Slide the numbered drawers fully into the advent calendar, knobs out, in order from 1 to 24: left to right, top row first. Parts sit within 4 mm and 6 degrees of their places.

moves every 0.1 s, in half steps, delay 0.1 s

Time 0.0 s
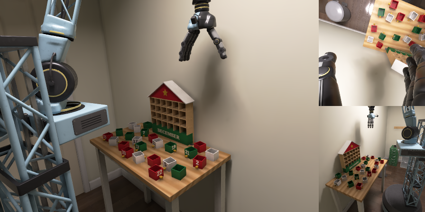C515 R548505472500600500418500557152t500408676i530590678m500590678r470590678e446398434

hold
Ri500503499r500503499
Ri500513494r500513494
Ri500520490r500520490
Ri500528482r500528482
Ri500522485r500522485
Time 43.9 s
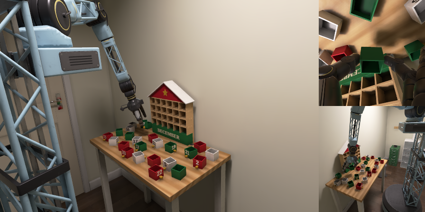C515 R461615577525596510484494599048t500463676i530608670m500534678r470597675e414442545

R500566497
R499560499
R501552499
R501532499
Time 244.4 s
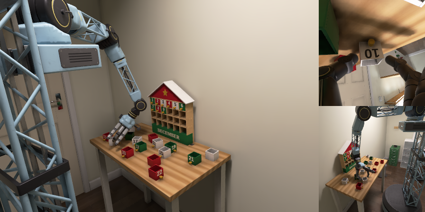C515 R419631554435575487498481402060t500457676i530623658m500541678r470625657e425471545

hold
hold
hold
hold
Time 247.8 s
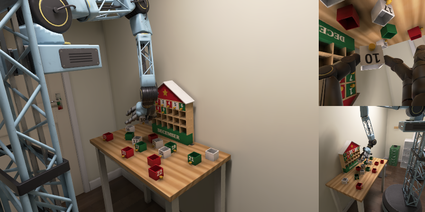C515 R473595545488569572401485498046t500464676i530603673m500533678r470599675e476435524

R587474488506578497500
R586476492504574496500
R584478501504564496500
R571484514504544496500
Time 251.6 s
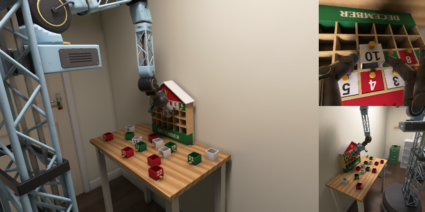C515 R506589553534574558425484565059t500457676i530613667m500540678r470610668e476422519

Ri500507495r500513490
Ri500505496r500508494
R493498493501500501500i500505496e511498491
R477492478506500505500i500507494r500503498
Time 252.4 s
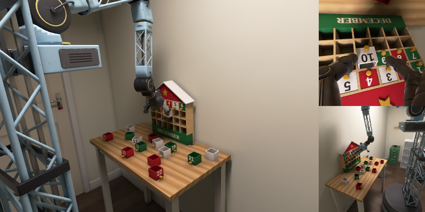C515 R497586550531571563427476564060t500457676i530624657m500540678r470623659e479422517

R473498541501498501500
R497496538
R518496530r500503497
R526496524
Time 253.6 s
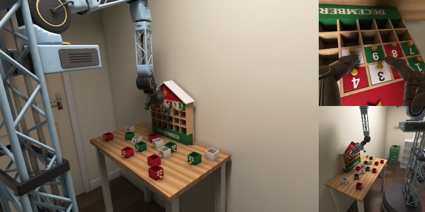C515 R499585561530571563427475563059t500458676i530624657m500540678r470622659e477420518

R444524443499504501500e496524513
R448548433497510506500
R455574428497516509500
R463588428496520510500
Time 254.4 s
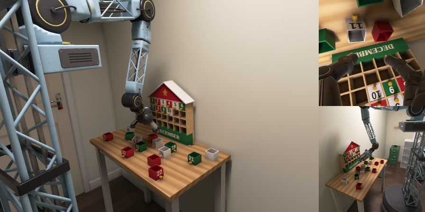C515 R483612533534577554445470578060t500457676i530624657m500540678r470622659e483448522

R489530476499506504500e508534497
R494510492
hold
hold
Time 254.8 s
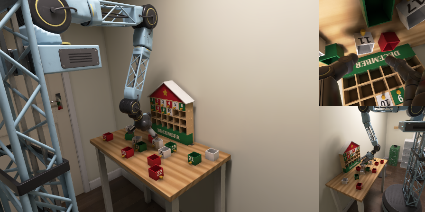C515 R481616530534578553447469579060t500457676i530624657m500540678r470622659e484453521

hold
hold
R510516504500502500500
R519534509
R517544508
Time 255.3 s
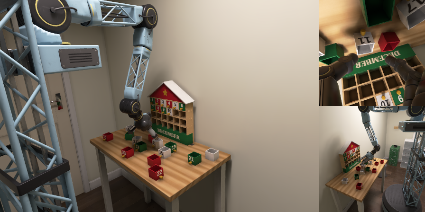C515 R482618531534578552448469580060t500457676i530625657m500540678r470622659e484455521

R510544504
R504542501
R503540500
R501538501
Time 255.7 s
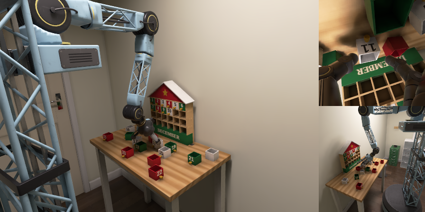C515 R484627532534578552448469580060t500457676i530625657m500540678r470622659e484464521

R500536500e507538493
R499522499e505524494
hold
R499506501501500501500
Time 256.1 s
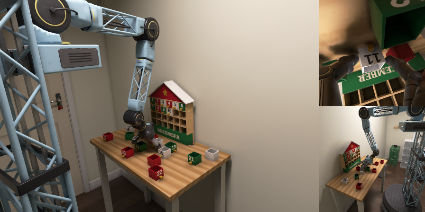C515 R485633532535578552448470580058t500459675i530625657m500540678r470622659e484468521

Rt500497501
Rt500500501m500498500r500502498
Rt500504501m500495500
Rm500495500
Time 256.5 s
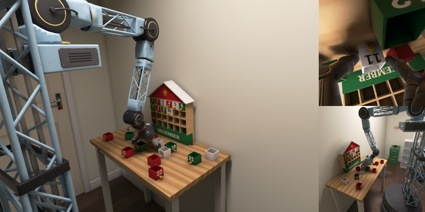C515 R485633532535578552448470580057t500460675i530625657m500540678r470622659e484468521

Rt500504501m500495500
Rt500501500m500495500
Rt500502500i500499501m500495499r500502498
Ri500496503r500499501
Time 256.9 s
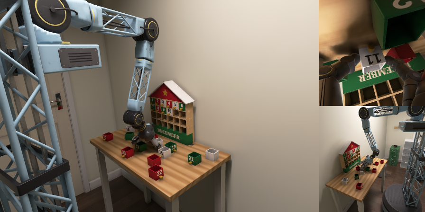C515 R485633532535578552448471580050t500462676i530625657m500536679r470621660e484468521

Rt500504500i500495505m500495499r500498502
Ri500495504r500498502
Ri500493505r500498502
hold
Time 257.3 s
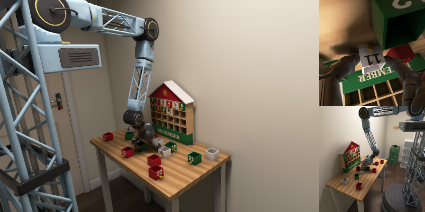C515 R485633532535578552448470580049t500462676i530619662m500535678r470619662e484468521

R497500503t500505499i500494504m500494499
R497474503t500509498i500494504m500488497r500499501
R500444503t500513497i500493505m500481495r500496503
R503416500t500513497i500492505m500481495r500494504
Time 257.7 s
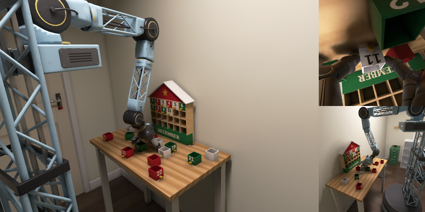C515 R485629532535578552448470580047t500464676i530611667m500534678r470617664e484463521

R507408498501496499500t500514497i500492505m500481495r500493505
R524402498503486494500i500492505r500493505e511406483
R545402495504476490500i500492504m500481495r500492505e517408472
R568400492507466487500i500493503r500494503e528412458
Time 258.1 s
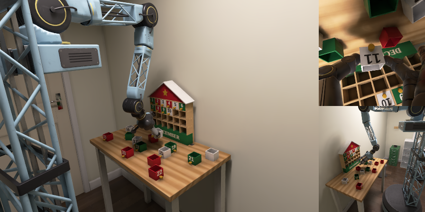C515 R487610532533577555442470576046t500464676i530602673m500533678r470609669e486444518

R578406493508460486500e535416451
R579422500509464487500i500497502r500496502e532434453
R571442509507472490500i500498501r500494503e524452462
R559468522505484494500
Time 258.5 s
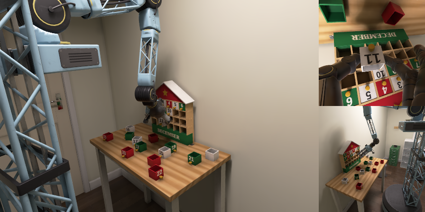C515 R502593531525571566423473558046t500464676i530596676m500533678r470603673e491430510

R544488529r500495502
R525500520r500496502
R509500508
hold
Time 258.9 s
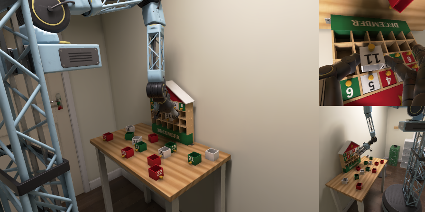C515 R510590536522569568420473554046t500464676i530595676m500533678r470597676e493428508

hold
R500500500500502497500
R502500504497506489500
R502500507494510480500
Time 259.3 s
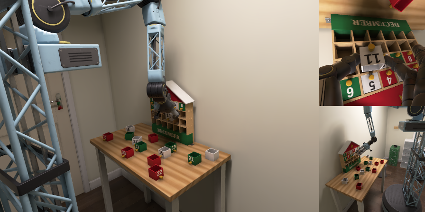C515 R510590536524569568420474554046t500464676i530595676m500533678r470595676e491428510

R505500507
R506502505
R514502502499502499500
R511502502
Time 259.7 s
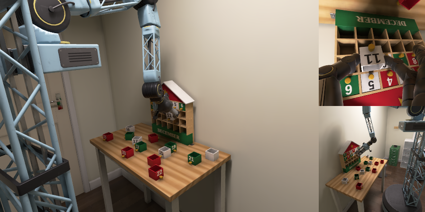C515 R512590537532569565421482558046t500464676i530595676m500533678r470595676e487429513

R509500508496504502500
R505496510492506506500
R506492511490510510500
R505494510492510509500
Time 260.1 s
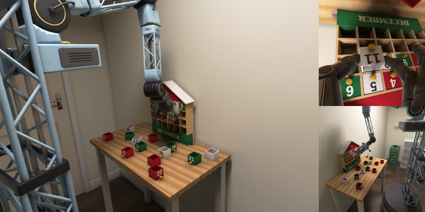C515 R513590538532572562423482561046t500464676i530595676m500533678r470595676e485425513

R506494511493510507500
R505496510493508507500
R505494510495508506500
R506496508497506503500
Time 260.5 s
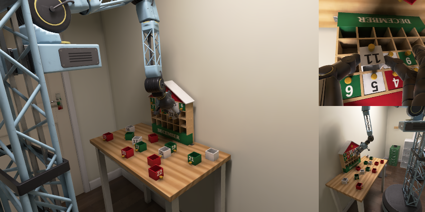C515 R514589540532576556428481567046t500464676i530595676m500533678r470595676e484421513

R505498510499504501500
R503500506
hold
hold
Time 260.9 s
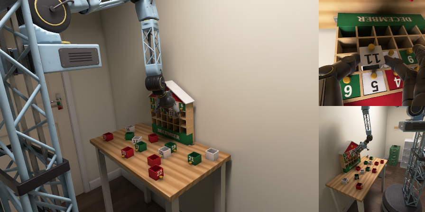C515 R515589542533577554430481569046t500464676i530595676m500533678r470596676e483420513

hold
Rt500508498m500489498
Rt500501500m500498500
Rt500499500m500501500
hold
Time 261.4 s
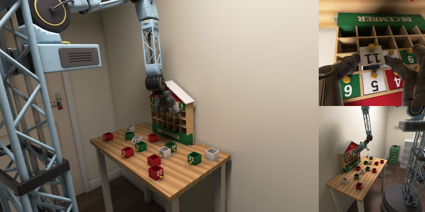C515 R515589542533577554430481569049t500463676i530595676m500535678r470596676e483420513

Rt500499500
Rt500499500m500501500
Rt500496500m500504500
Rt500494500i500514493m500506500r500507496
Ri500517491m500504500r500522487
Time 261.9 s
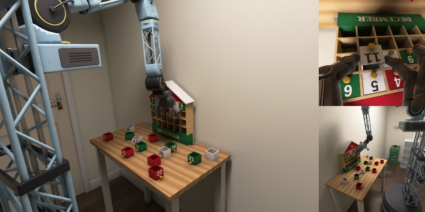C515 R515589542533577554430481569055t500460676i530597675m500538678r470597676e483420513

Rt500497500i500517490r500521487
R494498495503498500500i500516489r500518488
R479494481508496500500i500514490r500513489
R465490473513494498500i500510492r500508493
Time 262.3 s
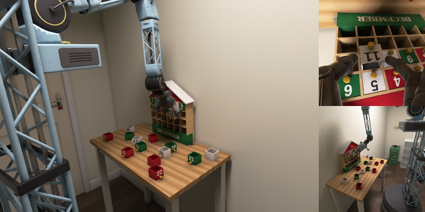C515 R514588540532576557429480568060t500457676i530619662m500540678r470620661e484421512

R454490479514492499500i500505496
R452492499511494500500i500503497
R457494526
R470496541503498500500
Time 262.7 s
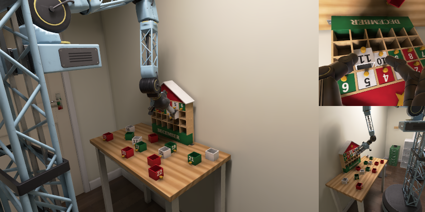C515 R504586540530571563427475563060t500457676i530622659m500540678r470624657e484422514

R494496541e489496506
R514496532e501494496
R526496524
R528496523
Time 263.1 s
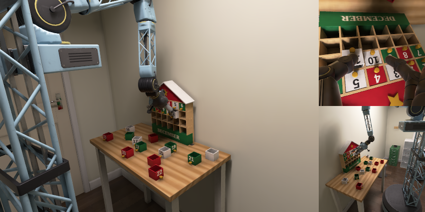C515 R506586547530571564426475563060t500457676i530622659m500540678r470624657e483421514

R525498523
R522496520
R513498509
hold
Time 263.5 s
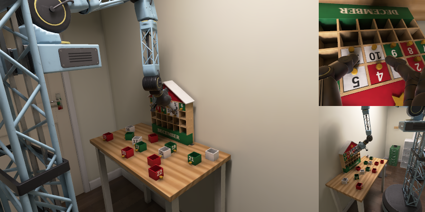C515 R509585550530571563427475563059t500458676i530622659m500540678r470624657e483420513

hold
R480502484
R455504464
R427518446
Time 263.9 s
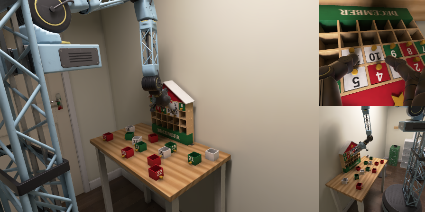C515 R505586547530571563427475563060t500457676i530622659m500540678r470624657e482421514

R414534445499498499500
R404554444496500499500
R399566447496500499500e480586542
R396572445496500499500
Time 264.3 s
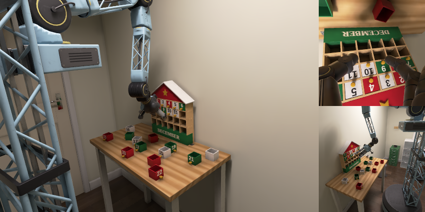C515 R487595536530572562426476563060t500457676i530622659m500540678r470624657e478433522

R395572443494498497500
R395572446494498497500
R398570449494498500500
R415558457496500499500e470592524
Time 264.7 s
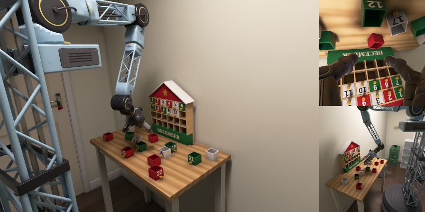C515 R465610525530575559425480563060t500457676i530622659m500540678r470624657e470455530

R441542467
R468524481
R488508495499500501500
R499500501
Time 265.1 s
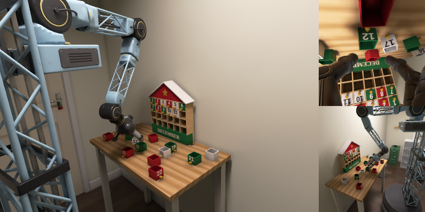C515 R457615520531575558425481564060t500457676i530622659m500540678r470624657e467465532

hold
R501504501
R509522508
R516542515
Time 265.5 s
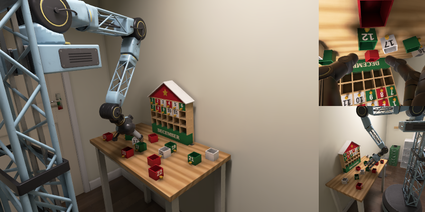C515 R458617521530575558425481564060t500457676i530622659m500540678r470624657e467466532

R515554514
R506554505
R500552500
R501546499e501546493
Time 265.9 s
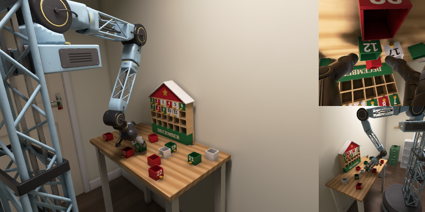C515 R459628523530575558425481564060t500457676i530622659m500540678r470624657e467475532

R501530499
hold
hold
hold
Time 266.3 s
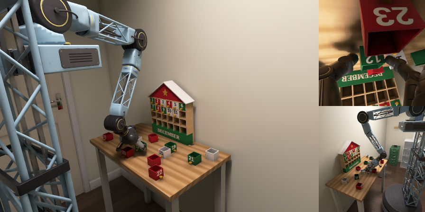C515 R460632523530575558425481564060t500457676i530622659m500540678r470624657e467479531

Rt500502500i500502498m500498500
Rt500505500m500495500
R500500500
Rt500505500i500503497m500495500
Rt500505500m500495500
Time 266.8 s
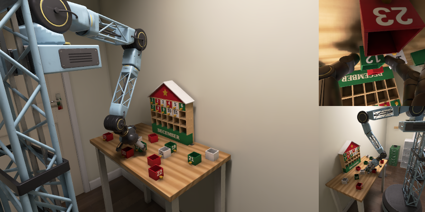C515 R460632523530575558425481564050t500462676i530621660m500535678r470624657e467479531

Rt500501500m500498500
Rt500503499i500501499m500496499r500496503
Rt500502499i500499501r500494505
Rt500504499i500498501m500495499r500494505
Ri500498501r500495504
Rr500495504
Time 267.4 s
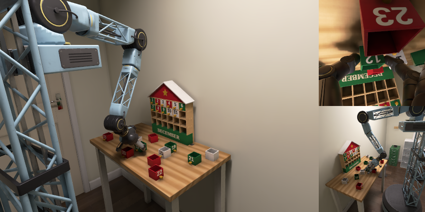C515 R460632523530575558425481564049t500463676i530618663m500534678r470618662e467479531

R500494500t500505499i500495504m500493499r500495504
R500470500t500509498i500493505m500487497r500494504
R500440500t500513497i500492505m500481495r500492505
R504418501t500514497i500492505m500481495r500492505e509420503
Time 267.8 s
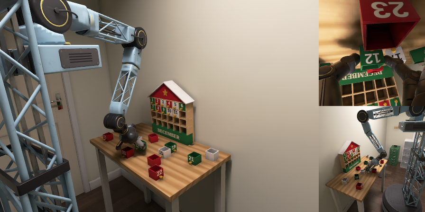C515 R460626523530575558425481564047t500463676i530611667m500533678r470611667e467473532

R514410499501500499500i500492505m500481495r500492505e513414498
R544414497503498497500i500492505r500492505e521414489
R573424494505494494500i500492505r500492505e532424480
R600436492507492493500i500493504r500491504e546436469
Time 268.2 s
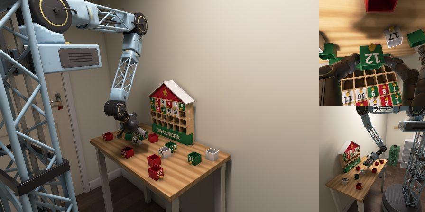C515 R467609522531574560424481562046t500464676i530602673m500533678r470602673e471456530

R617446491507492493500e552442461
R623448491507492493500e554444457
R623450491508492491500e551452457
R620454491507492490500e549456456
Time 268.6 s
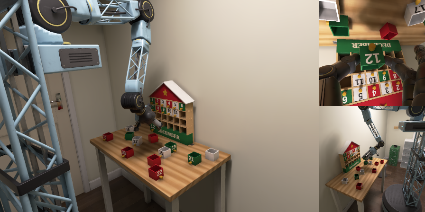C515 R492598521531569565419483557046t500464676i530598675m500533678r470595676e482444521

R616456496508492491500e544458459
R602464502507494493500
R584472510504496496500i500498500r500499501
R563484523503498497500
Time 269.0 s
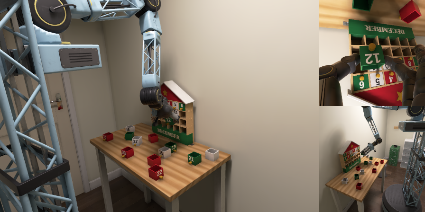C515 R513590521531565570416484552046t500464676i530597676m500533678r470595676e489437514

R546494529
R525500520i500499501
hold
hold
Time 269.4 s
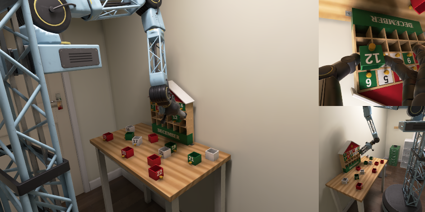C515 R519589525531564570416484552046t500464676i530595676m500533678r470594676e490435513

hold
R500500500
R503502503499500499500
R507502504500500497500
R510502507
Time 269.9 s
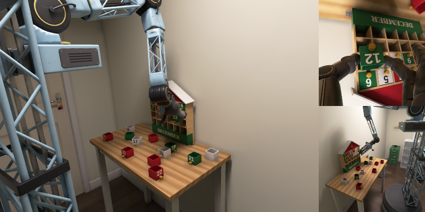C515 R519589525531564570416485552046t500464676i530595677m500533678r470594676e489436514

R512502505
R512502505
R510502504499500501500
R509502505497502503500
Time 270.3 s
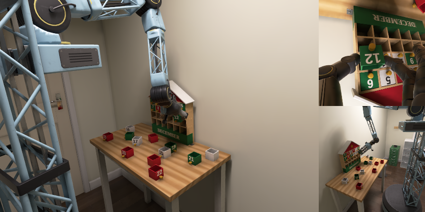C515 R522590526532564570416485552046t500464676i530595677m500533678r470594676e490436513

R507498507495506506500
R505494510490510507500
R505492510490510507500
R506494511492510509500
